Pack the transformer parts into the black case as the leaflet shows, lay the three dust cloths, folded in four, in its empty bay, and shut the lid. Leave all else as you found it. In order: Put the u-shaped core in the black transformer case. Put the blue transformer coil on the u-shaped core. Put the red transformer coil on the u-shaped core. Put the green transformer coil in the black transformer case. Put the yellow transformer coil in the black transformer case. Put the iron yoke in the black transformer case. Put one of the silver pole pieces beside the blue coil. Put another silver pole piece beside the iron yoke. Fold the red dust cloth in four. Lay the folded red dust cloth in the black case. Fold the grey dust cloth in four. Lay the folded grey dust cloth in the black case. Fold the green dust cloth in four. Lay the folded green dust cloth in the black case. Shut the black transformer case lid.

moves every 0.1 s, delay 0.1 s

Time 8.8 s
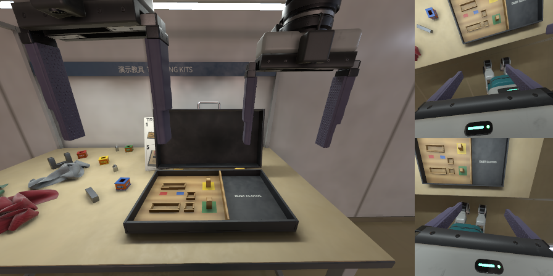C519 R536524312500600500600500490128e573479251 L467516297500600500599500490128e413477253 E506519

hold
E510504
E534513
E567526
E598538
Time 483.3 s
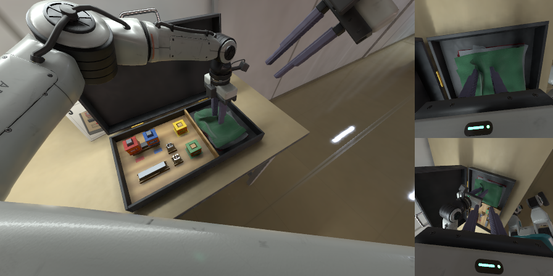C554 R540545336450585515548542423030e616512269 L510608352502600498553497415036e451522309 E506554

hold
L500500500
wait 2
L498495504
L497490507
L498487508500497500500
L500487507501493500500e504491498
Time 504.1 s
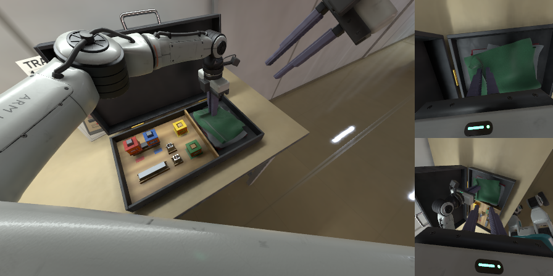C554 R540546336450585515548542423030e616512269 L505609362502600498555497417025e453530309 E506554

hold
hold
L500500500
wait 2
L500495500500499501500
L500488500
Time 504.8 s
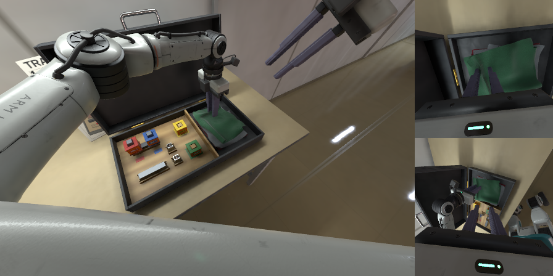C554 R540546336450585515548542423030e616512269 L505609362502600498556498417025e453529309 E506554

L501482500502499501500
L502480499504499502500e496481498
L503478496504499501500
L504479493504498501500
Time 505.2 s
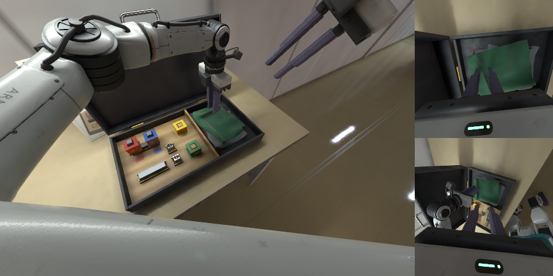C554 R540545336450585515548542423030e616512269 L505600362500600503557502418025e451522309 E506554

L505480492505498500500
L506483490505498500500
L506487491503498500500
L505492493502499500500
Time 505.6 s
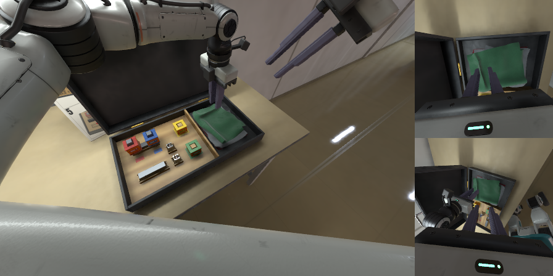C554 R540545336450585515548542423030e616512269 L508592358499600510560508420025e448515308 E506554

L502496497
L500499499
hold
hold
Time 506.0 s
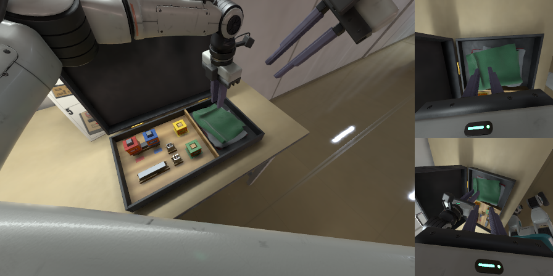C554 R540545336450585515548542423030e616512269 L509590357499599511560509421025e447514308 E506554

R498496503502500501496 L496494494499500500515
R496491506504500503500 L492487487497500500500
R494487508505500503500 L487481480496500500500e483484497
R493485511506500504500 L484478475495500500500e477481495
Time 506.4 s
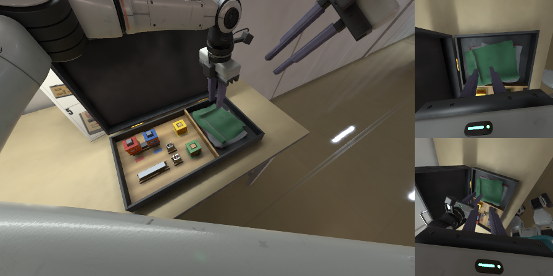C554 R538542338448583519547547425026e616511269 L505586351499600508560507420040e442510307 E506554

R490484512505500504500 L480478474495500500500e473483494
R487484511504500503500 L478480474495499500500
R484484510504500502500 L474484475496499500500
R483485509503500502500 L471488476497498500500
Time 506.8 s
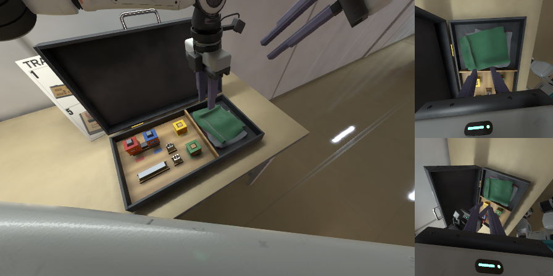C554 R533535343444579525545554429026e613510271 L495577340500600502561502421040e429503304 E506554

R482486508503500502500 L470491477498497500500
R481487507503500502500 L469492478499497500500e466491487
R481488506503500502500 L468493478499497500500e466492485
R480489506503500503500 L468493479499497500500e467495485
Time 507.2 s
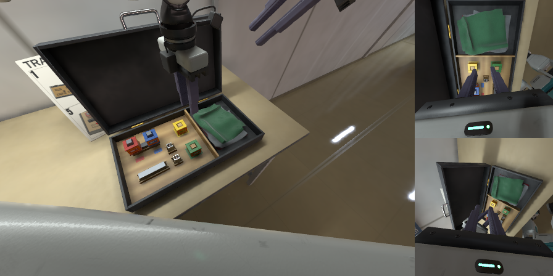C554 R525529346442576528543558431026e609507275 L481573330500600501564500423040e413500298 E506554

R480490507503500503500 L467494480499497501500
R480491507503500502500 L467495480499496501500
R479491507503500502500 L467496480499496500500
R478492506504500502500 L466496480499497500500
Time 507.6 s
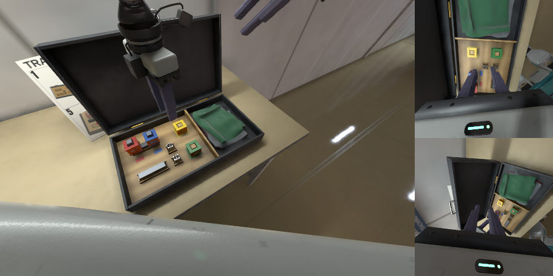C554 R516525349439573531541563434026e604506278 L467571321500600500568500427040e398500290 E506554

R478494507504500502500 L466497481499497501500
R479496508503500503500 L467497481500497501500e471504476
R479497509503500502500 L466498481500497500500e471506473
R479498509503500502500 L466498481499497500500
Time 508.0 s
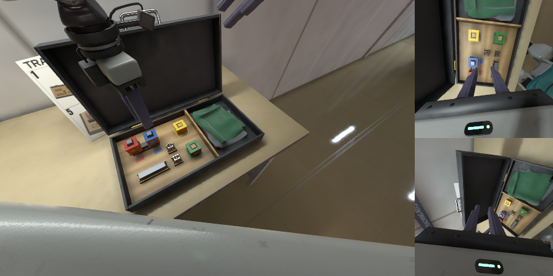C554 R506523353437569535539567437026e599505281 L452569312500600501572500430040e384503279 E506554

R478498509502500502500 L465499481499497501500
R479499509502500502500 L466500481499497501500
R479499509502500501500 L466500481499496500500
R479498509502500501500 L466500481500496500500
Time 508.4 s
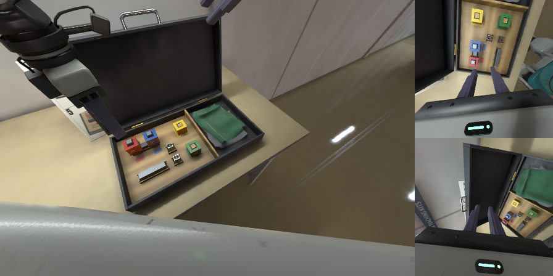C554 R496522357435567536538570439026e592505285 L436569304501600500575499434040e372511266 E506554

R478499509502500502500 L466501481500496501500
R479499509503501502500 L466501481499496501500
R479499510 L466501481499496501500
R478498509502500501500 L466501481500497501500
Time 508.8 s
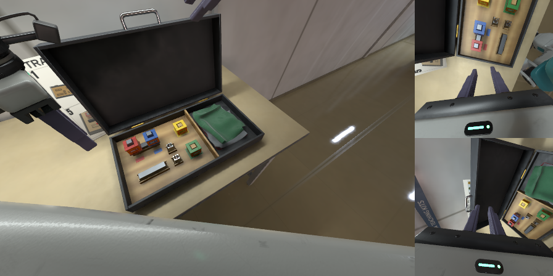C554 R487522361434564539536573441026e584504288 L421570295500600500579500439040e364524252 E506554

R479499509502500502500 L465501482500497501500
R481499509502500502500 L467502483499496501500
R485499507502500501500 L477502487499497500500
R490500504e495500500 L485501492e499506484
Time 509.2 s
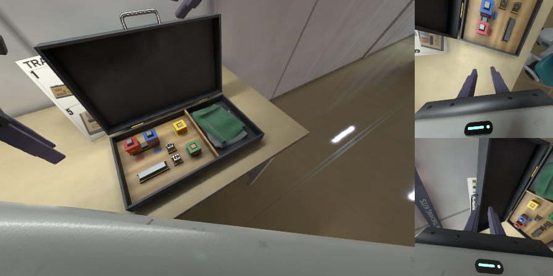C554 R478521365432562540535575443026e577505291 L408570288501600500582499443040e361536239 E506554

R494500503501500501500e495497500 L488500495500499501500e499498486
R494499503e495498500 L489501494500498501500e499499486
R493499503 L489501494e500501487
R493500503501501500500 L488501494500499500500e500500485
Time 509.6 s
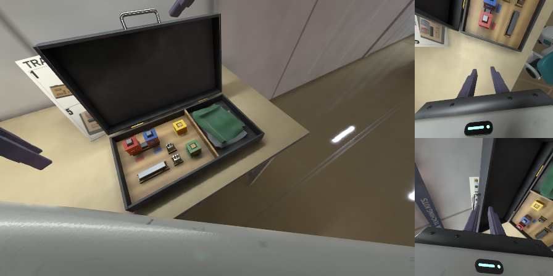C554 R475521366432561541534576444026e575504291 L403571285500600500583500444040e361536232 E506554

R488500505502500501500 L481502490500498500500e502501478
R482499508502500502500 L471503485500497500500e504502467
R479499509 L466504483500496500500e506499461
R479499509502500501500 L465505482500496500500e508497459
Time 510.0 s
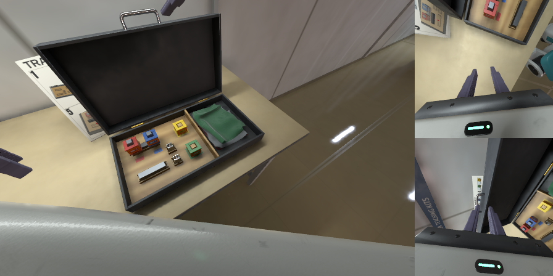C554 R468521369431559542533577445026e568504293 L392572279501600500585499448040e363537218 E506554

R480499509503500501500 L468504483500496501500e509493463
R482499508502501501500 L471504486500497501500e509487468
R486499506501501501500 L476504489500498501500e510486475
R490500505501500501500 L482503491500498500500e508488482
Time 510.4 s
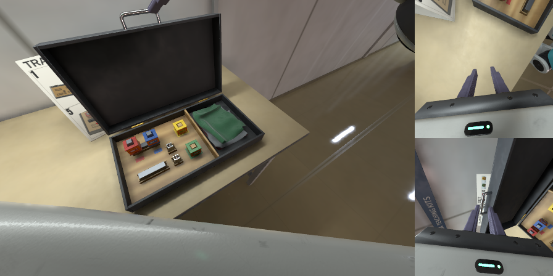C554 R460521372430557544531579447026e559505294 L379574273500600500588500452040e367532204 E506554

R494500503 L490502495e505493488
Le502496496
L500500500500500501500
hold
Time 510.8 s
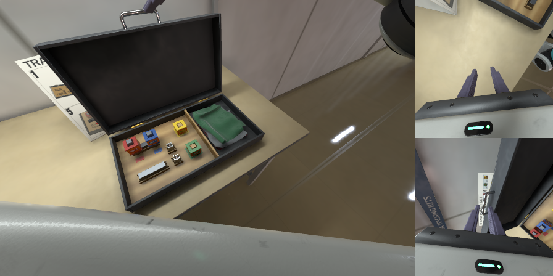C554 R459520373430556544531580448026e558505294 L376574272500600500588500453040e368530201 E506554

L500500500
hold
R500501501
R495504504
R489509507
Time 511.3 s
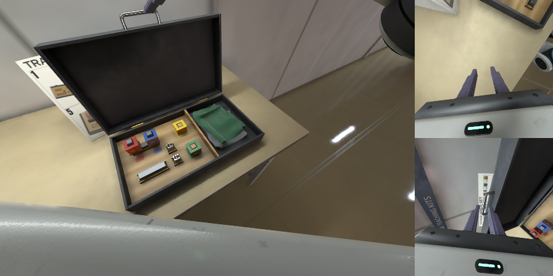C554 R458521374430556544531580448026e556506294 L376574272500600500588500453040e368530201 E506554

R485512509
R485512509
R486511509
R486511509
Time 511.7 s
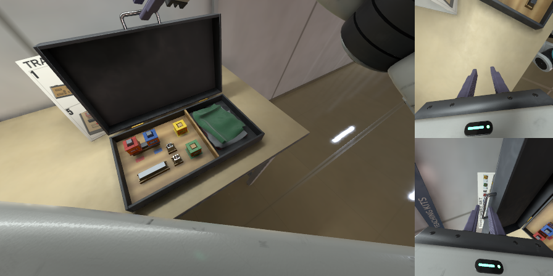C554 R452526378430556544531579448026e547509294 L376574272500600500588500453040e368530201 E506554

R490508506
hold
hold
hold
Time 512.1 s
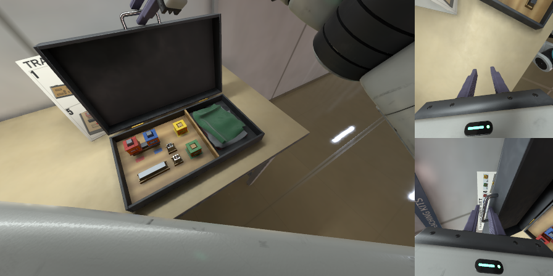C554 R449528379430556544531579448026e542511294 L376574272500600500588500453040e368530201 E506554

hold
R500500500501500500493
hold
hold
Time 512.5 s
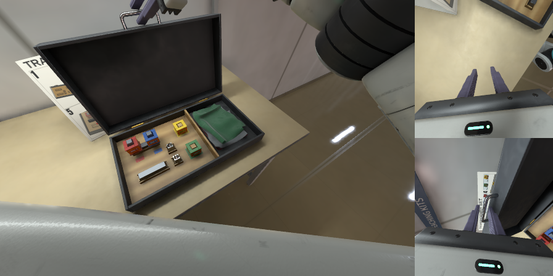C554 R449528379430556545531580449026e543511294 L376574272500600500588500453040e368530201 E506554

hold
R500500500499500500493
hold
R500500500500500500496
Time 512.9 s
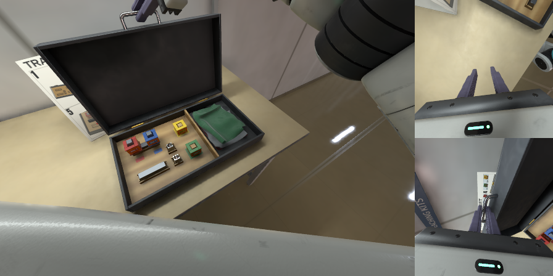C554 R449528379430556544531580448012e543511294 L376574272500600500588500453040e368530201 E506554

R500500500
R500500500500500500497
hold
R500500500500500500497
R500500500500500500497
R500500500500500500497
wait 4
R501499498
